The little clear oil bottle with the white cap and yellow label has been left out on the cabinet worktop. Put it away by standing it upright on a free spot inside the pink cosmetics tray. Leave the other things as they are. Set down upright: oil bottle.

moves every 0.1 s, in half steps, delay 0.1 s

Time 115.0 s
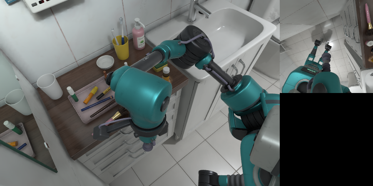C555 R497609289496599488452509588040e527591352

hold
R503502514499500507500
R506504534500502517500
R511504557500502525500
R516506575502502533500
R517510588504502535500
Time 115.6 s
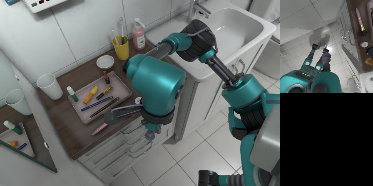C555 R499610298482598488453502588040e532592360

R520512593509502534500
R519514595516504530500e560536568
R520514596521506527500
R520516596523506517500
R520518596521504504500
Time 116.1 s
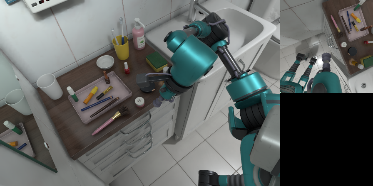C555 R504613324454589502459477588040e549601380

R517520596520504497500
R517520596517504494500
R520522593516504493500
R520524593514504491500
R517526593511504486500
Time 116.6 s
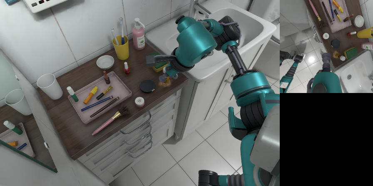C555 R510619350457589518460464585040e565611390

R517530593507504482500
R519534592500504477500
R519538589494502472500
R516540581489502472500
R513542564484502473500
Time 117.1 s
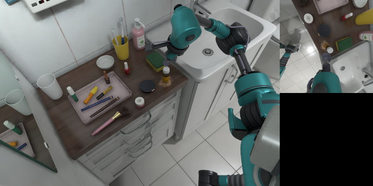C555 R515627373475595520456471585040e578621394

R509538542484500476500
R504534524486500480500
R503522511490500490500
R500508503496500496500
hold
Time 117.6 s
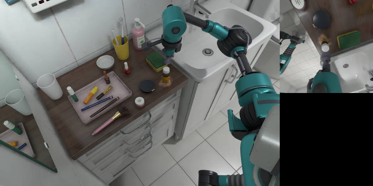C555 R517637384494600506453492588040e580624395

R499500499
hold
R500512500497500497500
R497532500491500492500
R497542500491500492500
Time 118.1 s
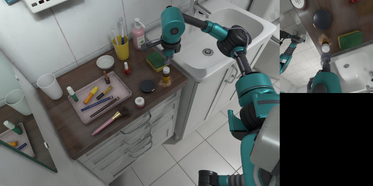C555 R517639384496600504453494588040e580625395

R500538500494500494460
R500528500
R500520500
R500512500
hold
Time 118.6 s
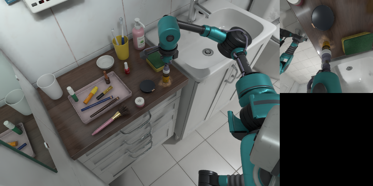C555 R517647384500600501453499588000e581627395

R500504500
hold
hold
R500492500
R497474500
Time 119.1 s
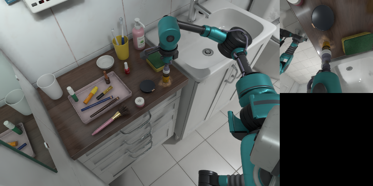C555 R517647384500600501453499588000e581627395

R486456497
R472448492e462470493
R450454487e446458489
R428468482500500500500e432460483
R414486479e421468478
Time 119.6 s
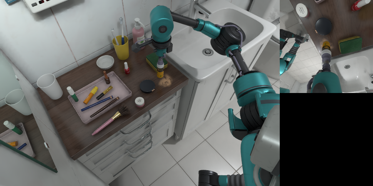C555 R508636382500600500453500588000e573621394

R408496476e422474473
R408500476e422476468
R407500478
R411502479
R414504479
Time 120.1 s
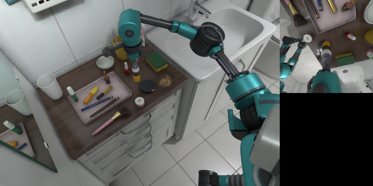C555 R483634376500600500453500588000e551613385

R424508480500500500500
R436512485
R455518489
R472524494
R486518497
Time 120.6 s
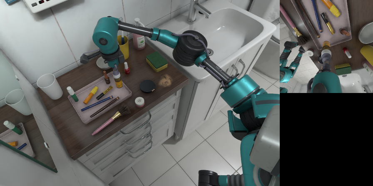C555 R467637372501600500453501588000e534611374

R496508499
hold
R500500500
hold
R500510500
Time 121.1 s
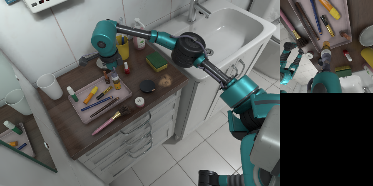C555 R465639372500600500453500588000e532613373

R501524501
R503528503499500501500
R503526503
R500520500
R500514500
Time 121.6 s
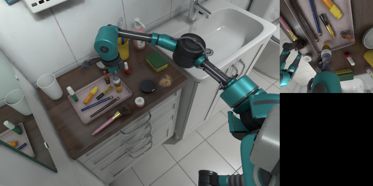C555 R465645372500600499453500588000e534615375

R500508500
hold
hold
R500504500501500499530
hold
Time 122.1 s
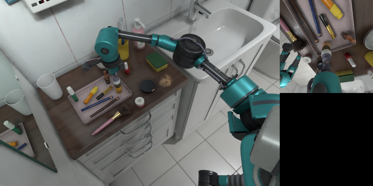C555 R465646372500600499453500588000e534616375

R500504500500500500500
hold
R501502501
hold
R500498500
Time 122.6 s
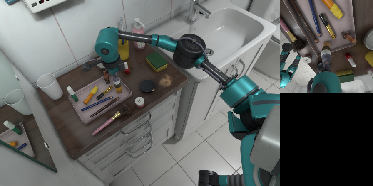C555 R465647372500600500453500588040e534616375

R500490500
R500478500501500501500
R501464499504500507500
R506454497506500514500
R513446496509500523500
